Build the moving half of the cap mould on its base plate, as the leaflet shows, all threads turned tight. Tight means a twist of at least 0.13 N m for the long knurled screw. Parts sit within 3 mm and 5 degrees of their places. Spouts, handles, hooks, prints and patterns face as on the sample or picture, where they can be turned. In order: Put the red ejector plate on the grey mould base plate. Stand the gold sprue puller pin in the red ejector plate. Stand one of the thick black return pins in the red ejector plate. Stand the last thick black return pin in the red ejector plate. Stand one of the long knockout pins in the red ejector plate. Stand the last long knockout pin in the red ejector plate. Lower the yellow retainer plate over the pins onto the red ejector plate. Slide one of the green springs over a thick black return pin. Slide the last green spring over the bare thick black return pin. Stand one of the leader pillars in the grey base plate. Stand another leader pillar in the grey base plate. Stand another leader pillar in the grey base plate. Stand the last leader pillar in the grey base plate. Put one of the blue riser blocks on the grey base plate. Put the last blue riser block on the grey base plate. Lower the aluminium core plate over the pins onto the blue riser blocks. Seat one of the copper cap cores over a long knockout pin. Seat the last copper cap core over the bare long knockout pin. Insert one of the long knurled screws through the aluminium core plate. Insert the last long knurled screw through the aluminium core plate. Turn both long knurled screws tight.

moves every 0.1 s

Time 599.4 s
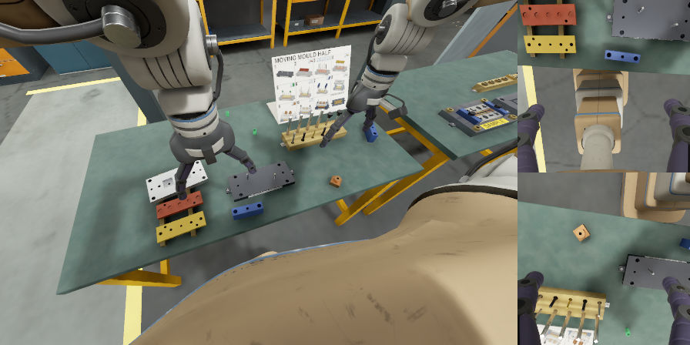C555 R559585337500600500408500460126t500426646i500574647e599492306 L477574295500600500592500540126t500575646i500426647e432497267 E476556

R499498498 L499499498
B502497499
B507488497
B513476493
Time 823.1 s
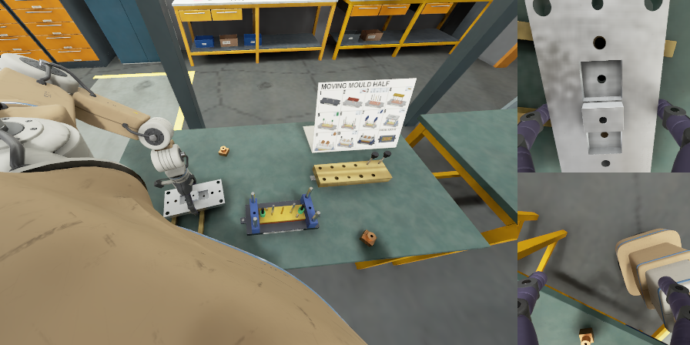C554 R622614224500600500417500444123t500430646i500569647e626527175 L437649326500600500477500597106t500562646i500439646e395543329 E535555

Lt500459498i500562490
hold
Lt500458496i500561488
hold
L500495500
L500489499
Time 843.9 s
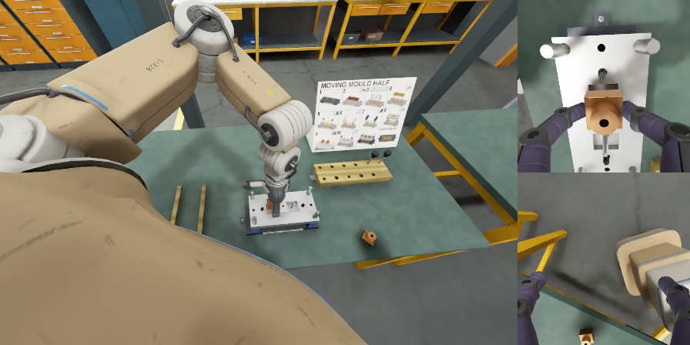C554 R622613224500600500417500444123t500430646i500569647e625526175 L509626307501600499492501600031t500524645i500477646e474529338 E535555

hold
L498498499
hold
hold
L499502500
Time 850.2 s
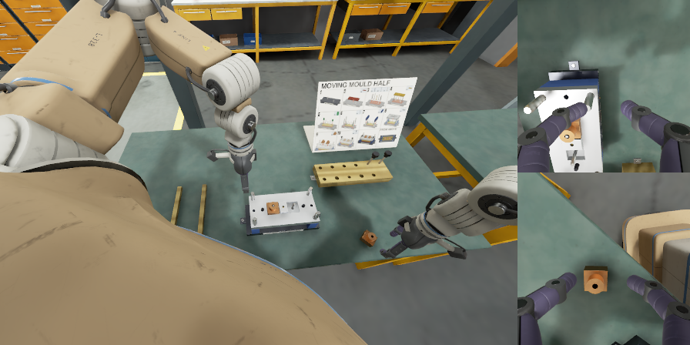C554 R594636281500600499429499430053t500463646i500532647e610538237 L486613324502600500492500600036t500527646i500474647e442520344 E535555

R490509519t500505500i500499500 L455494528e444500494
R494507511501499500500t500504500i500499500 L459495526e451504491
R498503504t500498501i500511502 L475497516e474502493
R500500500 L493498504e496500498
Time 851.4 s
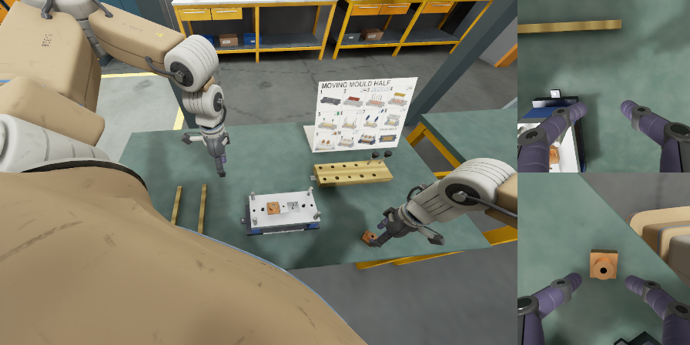C554 R591639287500600500430500429046t500468646i500531646e605541243 L470611335501600500492500600036t500527646i500474647e421520341 E535555

hold
hold
R500504498 L482498510
R501510498 L466497521500500501500
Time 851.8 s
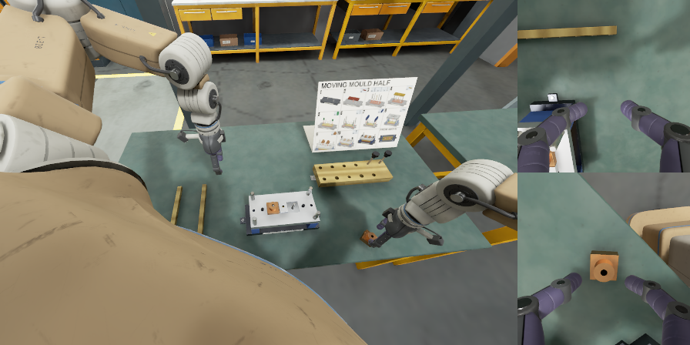C554 R591641287500600500430500429046t500468646i500531646e605541243 L464611338501600500492500600036t500527646i500474647e417521340 E535555

R500511498 L464499522
R500511498 L470501518
R501512498 L481502512
R501514498 L489503507
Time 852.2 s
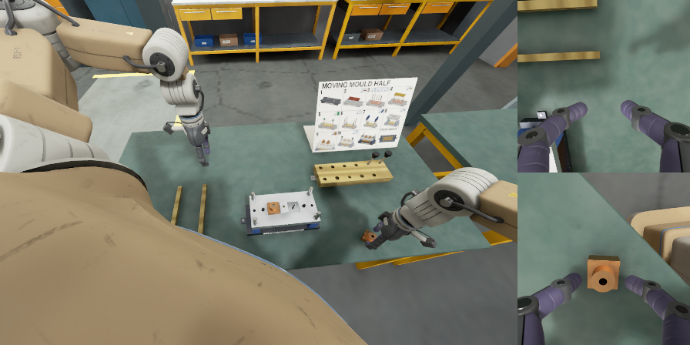C554 R592647287500600500430500428046t500468646i500531646e604545243 L454612346500600499492501600036t500527646i500474647e406525335 E535555

R501515499 L495502503
R500513498
R499507498
hold
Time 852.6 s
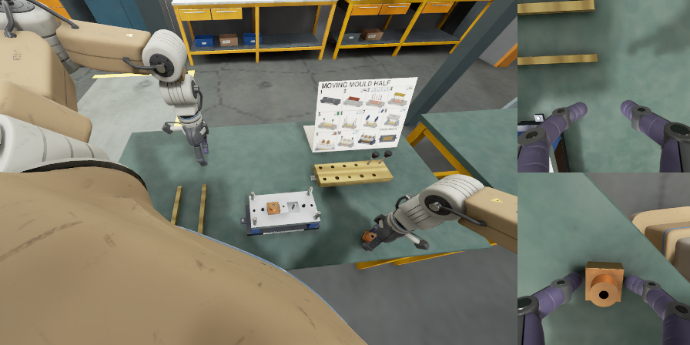C554 R592652287500600500430500429046t500468646i500531646e602549244 L453613347500600500492500600036t500527646i500474647e405525335 E535555

hold
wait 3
R501499499
L501498498
hold
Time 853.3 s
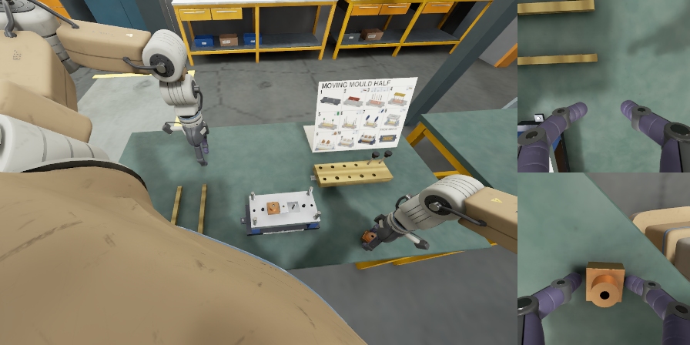C554 R592652287500600500430500429046t500468646i500531646e602549244 L453613347500600500492500600036t500527646i500474647e405525335 E535555

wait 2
Rt500505500i500496500
hold
Rt500505500
Rt500505500i500496501
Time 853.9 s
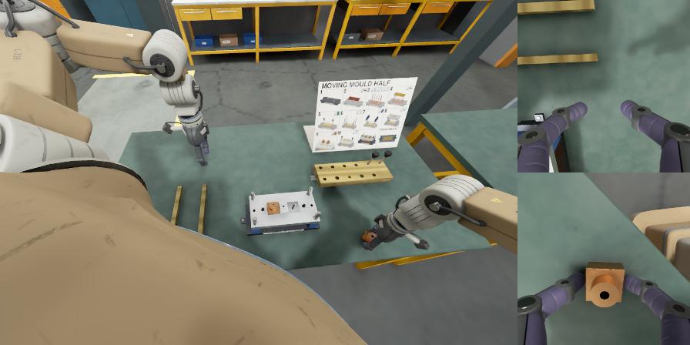C554 R592652287500600500430500429038t500473646i500527646e602549244 L453613347500600500492500600036t500527646i500474647e405525335 E535555

Rt500505500i500496501
Rt500505500i500495500
Rt500507498i500490497
Rt500520492i500471488
R500499498t500531484i500455475
Rt500534482i500453471
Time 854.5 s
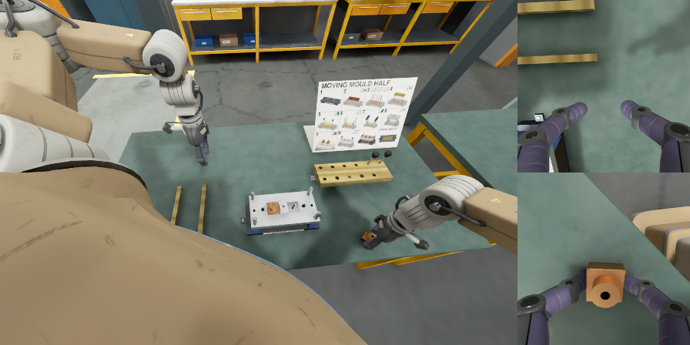C554 R592652287500600500430500429031t500477645i500525646e602549244 L453613347500600500492500600036t500527646i500474647e405525335 E535555

Rt500534482i500452471
R500498498t500533483
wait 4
R500493498
R500488498e501490501
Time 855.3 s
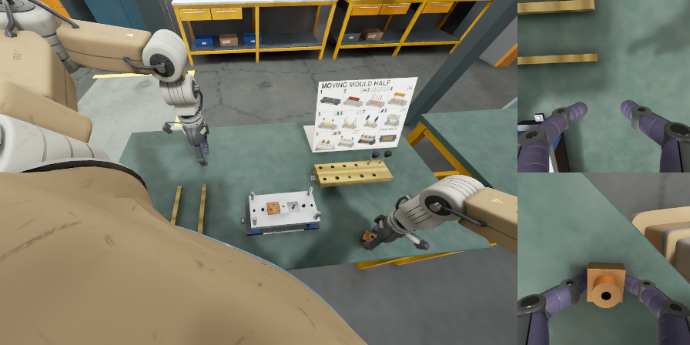C554 R592651286500600500430500429031t500478645i500525646e603549243 L453613347500600500492500600036t500527646i500474647e405525335 E535555

R500483499
R500481499
R500487498 L500499498
hold
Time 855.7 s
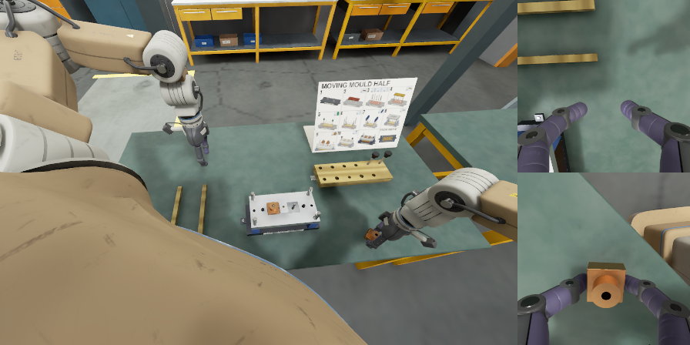C554 R592645287500600500430500429031t500478645i500525646e604544243 L453613347500600500492500600036t500527646i500474647e405525335 E535555

hold
hold
R500488498
R500476498
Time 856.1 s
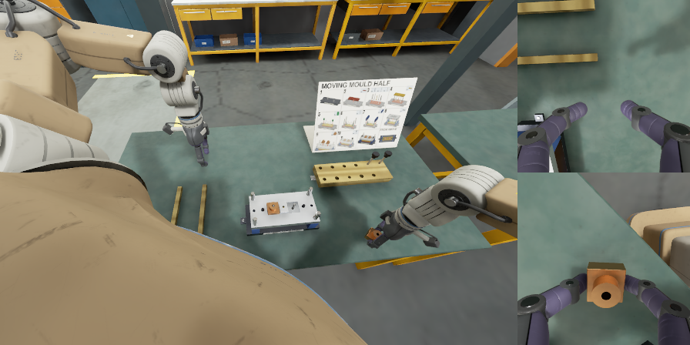C554 R592642286500600500430500429031t500478645i500525646e604543243 L453613346500600500492500600036t500527646i500474647e405525335 E535555

R501464499
R500455498
R500452498
R500453499
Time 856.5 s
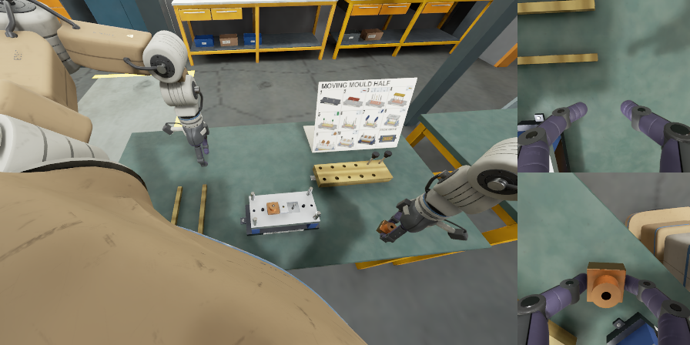C554 R592624287500600501430501429031t500478645i500525646e608532240 L453613346500600500492500600036t500527646i500474647e405525335 E535555

R500461498e498474499
R500467498e495471500
R500475498
R500483499
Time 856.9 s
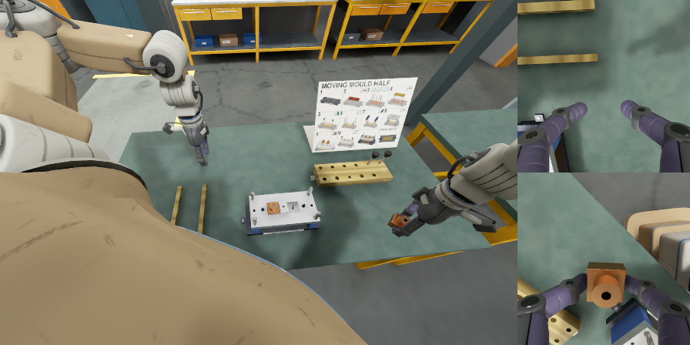C554 R592611287500600500430500429031t500478645i500525646e608521239 L453613346500600500492500600036t500527646i500474647e405525335 E535555

R500490498
hold
hold
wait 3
B500500505
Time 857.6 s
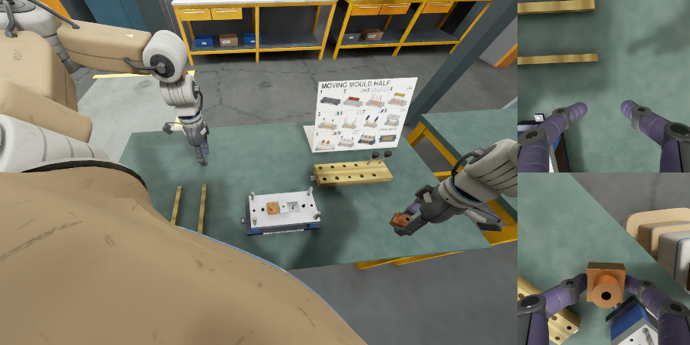C554 R592610287500600500430500429031t500478645i500525646e607520239 L453613346500600500492500600036t500527646i500474647e405525335 E535555

B500499515
B501498526
B501497535
B501496544
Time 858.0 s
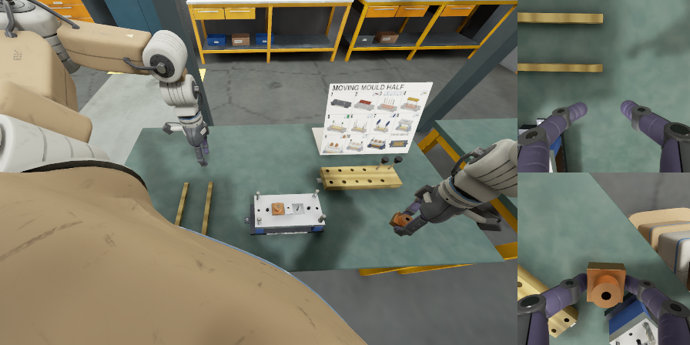C554 R592610287500600500430500429031t500478645i500525646e607520239 L453613346500600500492500600036t500527646i500474647e405525335 E535555

B501496553
B501496561
B502495567
B502494572
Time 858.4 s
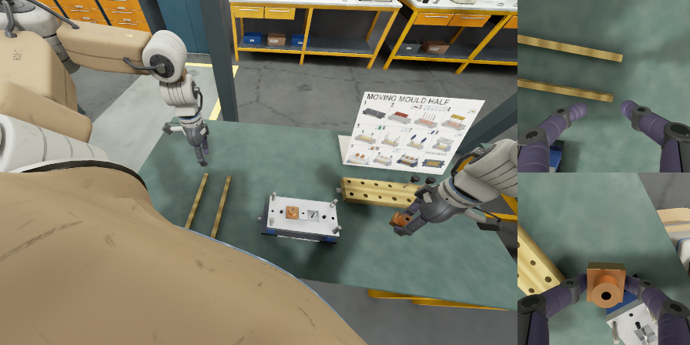C554 R592610287500600500430500429031t500478645i500525646e607520239 L453613346500600500492500600036t500527646i500474647e405525335 E535555

B502494577
B502494579
B502494579
B502494577
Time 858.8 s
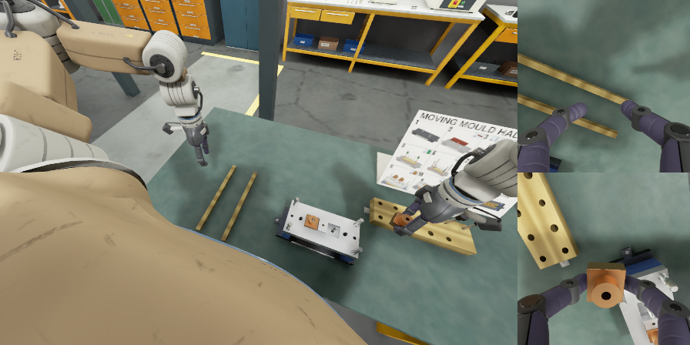C554 R592610287500600500430500429031t500478645i500525646e607520239 L453613346500600500492500600036t500527646i500474647e405525335 E535555

B502494575
B502495573
B501495568
B501495561
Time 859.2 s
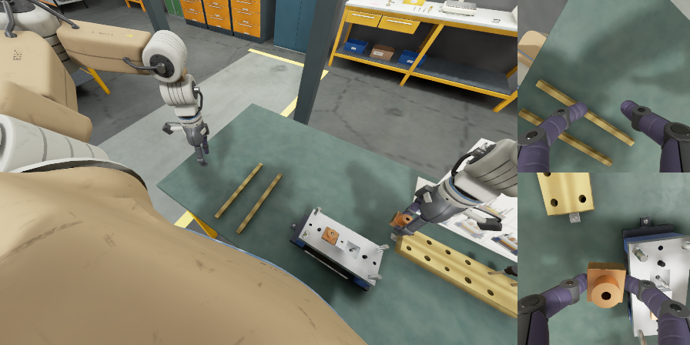C555 R592610287500600500430500429031t500478645i500525646e607520239 L453613346500600500492500600036t500527646i500474647e405525335 E535555

B501496553
B501497546
B501497535
B501498527
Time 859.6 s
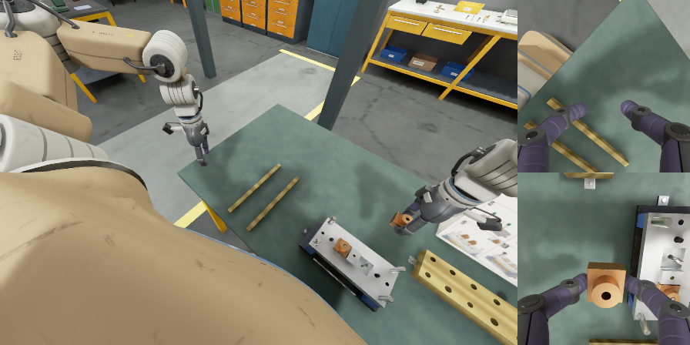C554 R592610287500600500430500429031t500478645i500525646e607520239 L453613346500600500492500600036t500527646i500474647e405525335 E535555

Rt500532484i500451470 B500499517
hold
hold
hold
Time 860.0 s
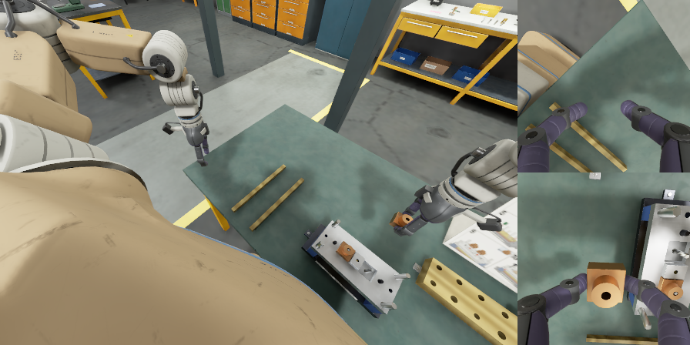C554 R592610286500600500430500429031t500478645i500525646e607520239 L453613346500600500492500600036t500527646i500474647e405525335 E535555

hold
hold
hold
R494499491
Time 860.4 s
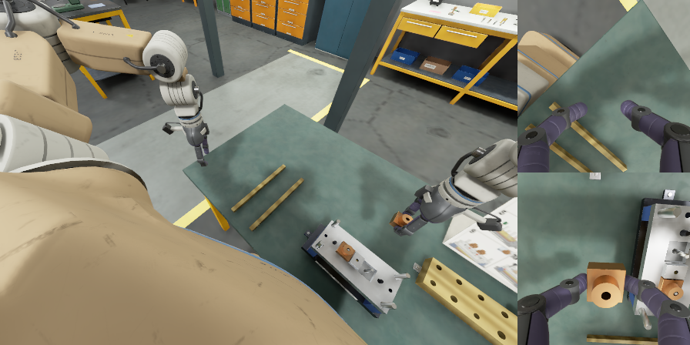C554 R592610286500600500430500429031t500478645i500525646e607520239 L453613346500600500492500600036t500527646i500474647e405525335 E535555

R487501482
R480505472500501500500
R474509464
R472510462499501501500
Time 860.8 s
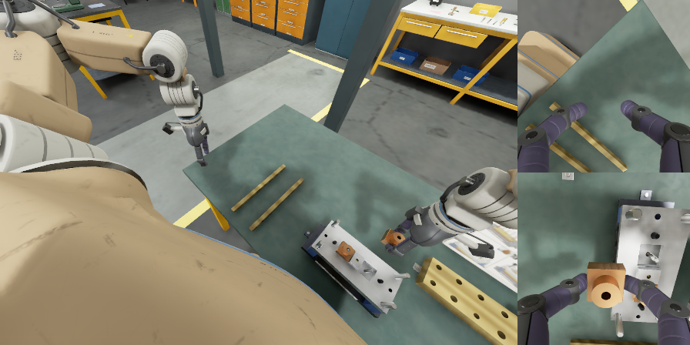C554 R582614274500600500429500429031t500478645i500525646e611521235 L453613346500600500492500600036t500527646i500474647e405525335 E535555

R472510463499501501500e503506498
R477507470e498498502
R482506475499501500500e496496504
R489507484e497501504
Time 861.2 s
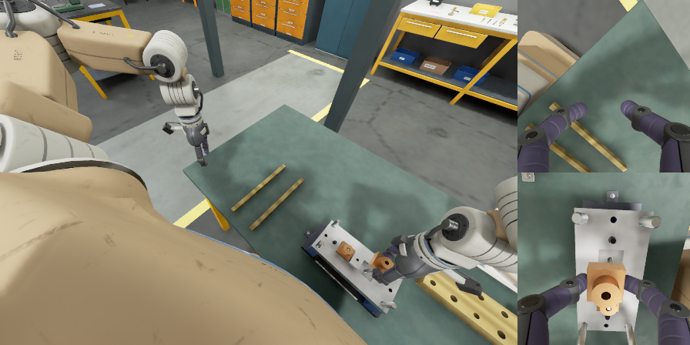C554 R572618262500600500428500430031t500478645i500525646e611522236 L453613347500600500492500600036t500527646i500474647e405525335 E535555

R495507492
R499504496
hold
hold
hold
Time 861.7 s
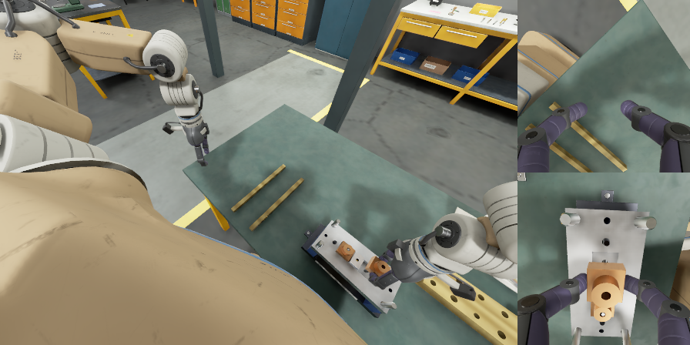C554 R572620261500600499428499430031t500478645i500525646e610524236 L453613347500600500492500600036t500527646i500474647e405525335 E535555

R500501499500500501500
R500503498
R500504498
R500504498
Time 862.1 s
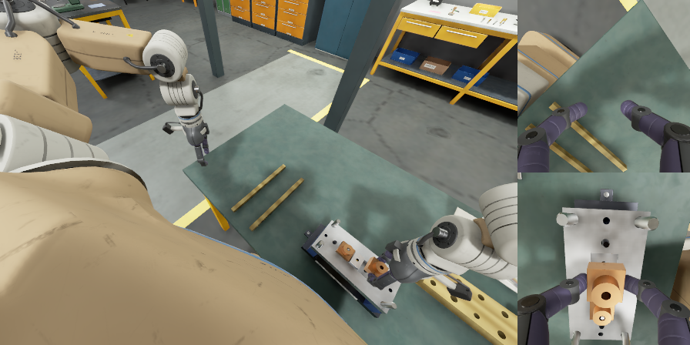C554 R572622261499600499428499430031t500478645i500525646e611525236 L453613347500600500492500600036t500527646i500474647e405525335 E535555

R500503498500500500500
R501503499
R501504499
R500504498
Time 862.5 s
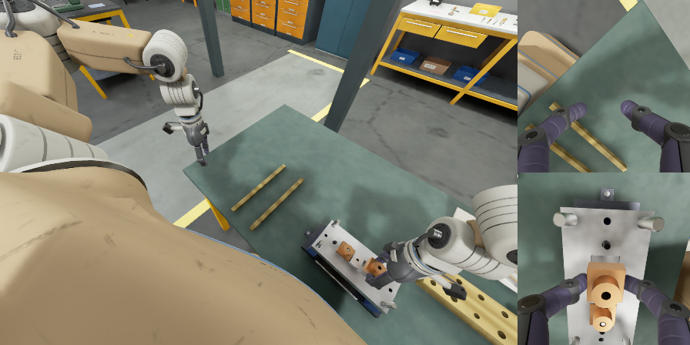C554 R572625261499600499428498430031t500478645i500525646e611527237 L453613347500600500492500600036t500527646i500474647e405525335 E535555

R500503498
R500503498
hold
hold
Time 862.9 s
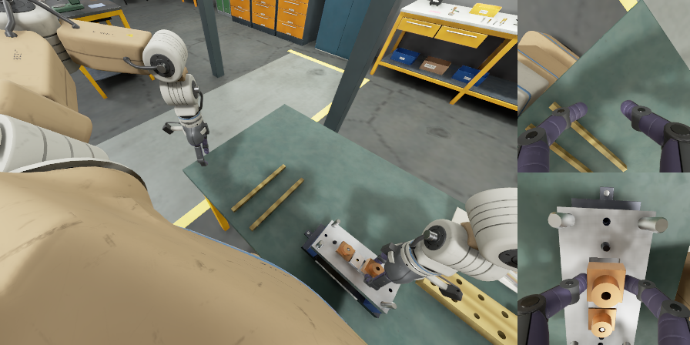C554 R572626261499600499428498430031t500478645i500525646e611529237 L453613347500600500492500600036t500527646i500474647e405525335 E535555

hold
R500502499
R500507499
R500507499
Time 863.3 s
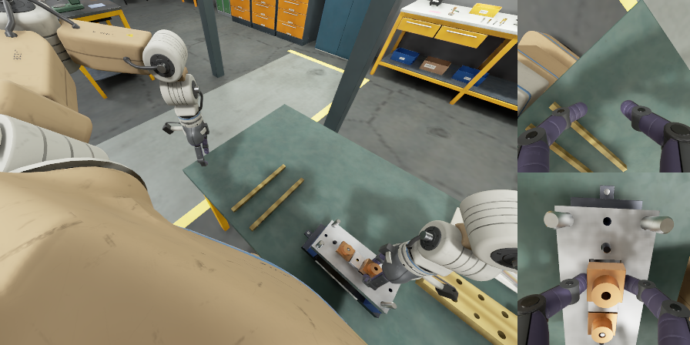C554 R572629261499600499428498430031t500478645i500525646e610530237 L453613347500600500492500600036t500527646i500474647e405525335 E535555

R500504498
R500503498
R500502499
R500501499
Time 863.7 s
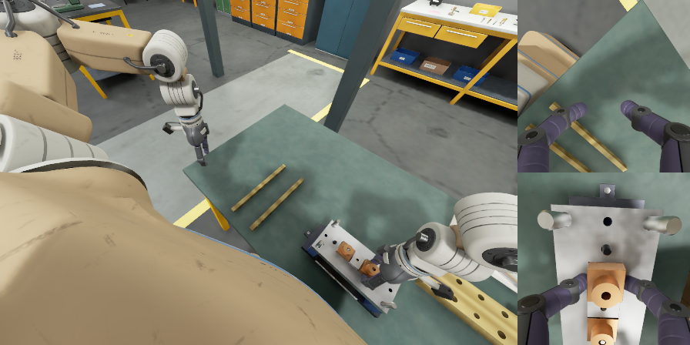C554 R572630261499600499428499430031t500478645i500525646e610532238 L453613347500600500492500600036t500527646i500474647e405525335 E535555

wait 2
Rt500517494i500472489
R500498498t500501500i500499500
Rt500498500i500502500
Rt500497500i500503500
R500495498
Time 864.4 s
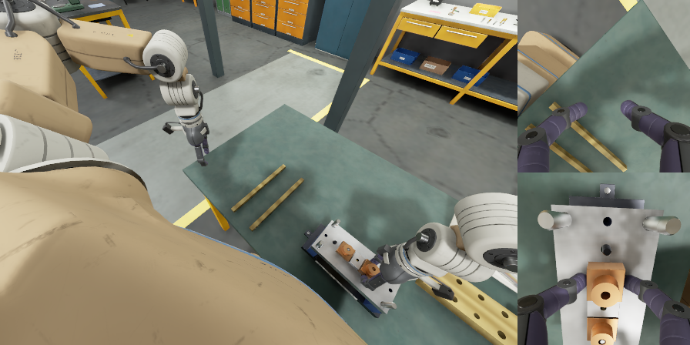C554 R572630261499600499428499430037t500474646i500528647e610532238 L453613347500600500492500600036t500527646i500474647e405525335 E535555

R500492498
R500491498
R500491498
R500490498
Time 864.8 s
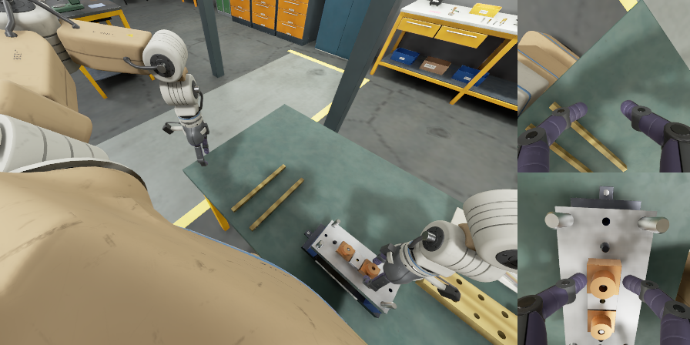C554 R572627261499600499428499430038t500474646i500529647e611530237 L453613347500600500492500600036t500527646i500474647e405525335 E535555

R500491498t500499500
R500494498t500498500
hold
Rt500498500
hold
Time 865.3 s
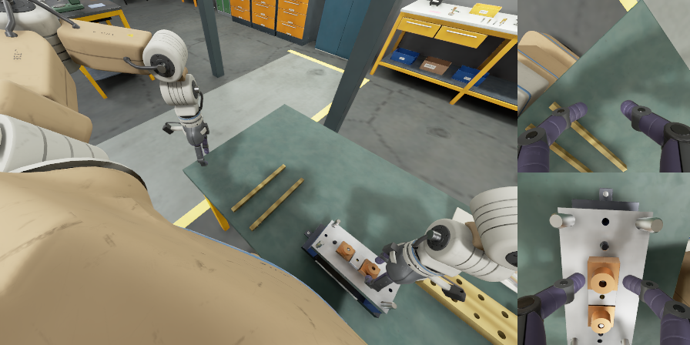C554 R572625261499600499428499430041t500471646i500529647e611528237 L453613347500600500492500600036t500527646i500474647e405525335 E535555

Rt500504500i500495500
hold
Ri500495500
Rt500500501i500499500
Rt500507498i500489497
